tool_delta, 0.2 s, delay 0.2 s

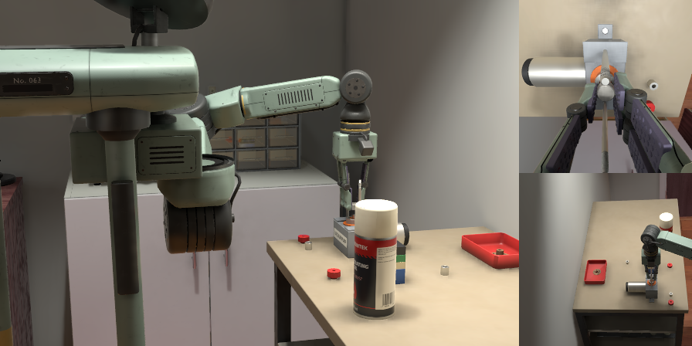R 202 370 1522, 0 100 0, -98 0 -21, 18. Base. Camera 486, 0 20 98, 100 1 0

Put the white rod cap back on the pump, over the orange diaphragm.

R500499506501500500482
